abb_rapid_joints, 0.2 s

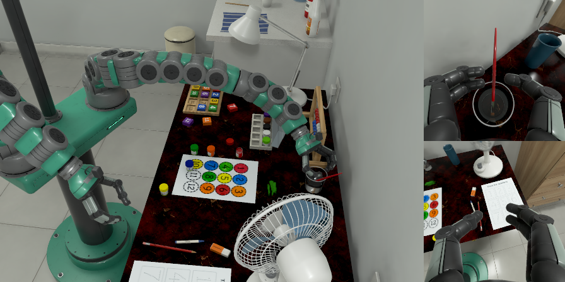R joints 17 1 12 34 25 2 27, 599 -281 1019, 69 16 -71, 22 -97 0, 40, tips 0 -29 145, 12 28 147, -12 28 147. L joints -25 25 28 7 53 15 3, 975 291 856, 79 -32 -51, -38 -92 0, 30, tips 0 24 130, 12 -23 130, -12 -22 130. Camera 1146 -693 1826, -40 63 -67, 84 54 0
T_ROB_R: MoveAbsJ [16.8,0.9,12.1,33.6,25.2,2.0,26.5], vmax, fine, tool0;
T_ROB_R: g_MoveTo 40.3;
T_ROB_R: Set_thumb [0.0,-29.2,145.2];
T_ROB_R: Set_index [11.5,28.2,146.7];
T_ROB_R: Set_middle [-11.5,28.2,146.7];
T_ROB_L: MoveAbsJ [-24.9,25.2,28.2,6.9,52.5,15.1,2.9], vmax, fine, tool0;
T_ROB_L: g_MoveTo 30.1;
T_ROB_L: Set_thumb [0.0,24.5,129.8];
T_ROB_L: Set_index [11.5,-23.0,130.3];
T_ROB_L: Set_middle [-11.5,-22.5,130.1];

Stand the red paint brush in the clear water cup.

T_ROB_R: Set_thumb [0.0,-29.1,145.2];
T_ROB_R: Set_index [11.5,28.2,147.0];
T_ROB_R: Set_middle [-11.5,29.0,146.5];
T_ROB_L: MoveAbsJ [-26.1,22.9,30.2,8.0,44.2,14.8,4.0], vmax, fine, tool0;
T_ROB_L: g_MoveTo 30.2;
T_ROB_L: Set_thumb [0.0,23.9,130.1];
T_ROB_L: Set_index [11.5,-22.4,130.1];
T_ROB_L: Set_middle [-11.5,-22.6,130.0];
